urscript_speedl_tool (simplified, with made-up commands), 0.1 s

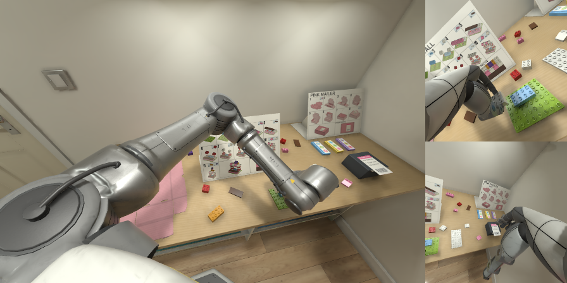R 534 203 241, 0 100 0, 48 0 88, 104, tips 9 -10 133, 25 112 135, 7 113 135, -11 113 131. L 283 558 337, -1 100 0, 18 0 -98, 14, tips 15 -31 134, 16 -72 135, 7 -49 68, -11 -46 60. Base. Head 29 41. Camera 638, 0 66 75, 100 0 0

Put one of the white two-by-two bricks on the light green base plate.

right: speedl(in_tool([0.000, 0.000, 0.000, 0.00, 0.00, 0.00]), a=5)
right: rq_move(0)
right: set_thumb([0.000, 0.000, 0.000])
right: set_index([0.000, 0.000, 0.000])
right: set_middle([0.000, 0.000, 0.000])
right: set_ring([0.000, 0.000, 0.000])
left: speedl(in_tool([0.000, -0.004, 0.062, 0.00, 0.00, 0.00]), a=5)
left: rq_move(254)
left: set_thumb([-0.014, -0.007, -0.001])
left: set_index([0.000, 0.000, 0.000])
left: set_middle([0.000, 0.000, 0.000])
left: set_ring([0.000, 0.000, 0.000])
set_base([0.000, 0.000, 0.00])
set_head([0.00, 0.00])
